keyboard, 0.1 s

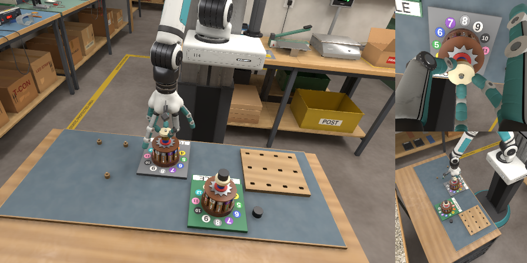R -63 490 642, 0 100 0, -65 0 76, 35, tips 0 -24 146, 96 -31 142, 15 21 147, -15 21 146, -89 -29 145. Base. Camera 639, 5 60 80, 100 -8 0

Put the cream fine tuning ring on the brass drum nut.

> f3 x15 thumb 0 -2 1
